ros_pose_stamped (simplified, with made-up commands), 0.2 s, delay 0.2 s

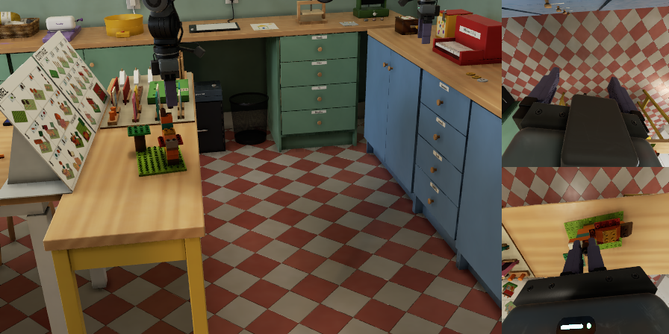R -277 -535 924, 0 0 -100, 34 -94 0, 15. L 495 171 946, 0 0 -100, 0 -100 0, 94. Base. Camera 155 -2036 1389, -13 91 -40, 99 13 -4
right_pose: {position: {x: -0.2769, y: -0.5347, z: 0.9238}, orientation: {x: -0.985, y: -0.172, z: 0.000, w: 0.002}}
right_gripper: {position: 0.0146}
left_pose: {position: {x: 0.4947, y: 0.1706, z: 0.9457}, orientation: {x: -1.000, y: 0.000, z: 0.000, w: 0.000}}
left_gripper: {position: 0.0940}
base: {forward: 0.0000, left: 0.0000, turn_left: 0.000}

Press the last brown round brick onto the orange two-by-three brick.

right_pose: {position: {x: -0.2770, y: -0.5349, z: 0.9104}, orientation: {x: -0.985, y: -0.170, z: 0.002, w: 0.001}}
right_gripper: {position: 0.0073}
left_pose: {position: {x: 0.4948, y: 0.1705, z: 0.9457}, orientation: {x: -1.000, y: 0.000, z: 0.000, w: 0.000}}
